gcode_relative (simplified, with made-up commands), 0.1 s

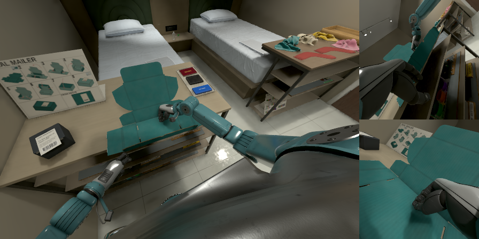R 534 -125 17, 3 36 -93, 96 24 13, 0, tips 13 47 123, 21 50 125, 3 47 121. L 382 116 2, 42 -22 -88, -56 71 -44, 41, tips 15 -19 125, 22 -74 125, 4 -75 125. Base. Head -27 53. Camera 129 -32 562, 53 -27 -80, -45 -89 0

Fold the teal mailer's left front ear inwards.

T2 G91 G1 X0.4 Y0.0 Z-1.3 A0.1 B-0.3 C-0.1 S41.3
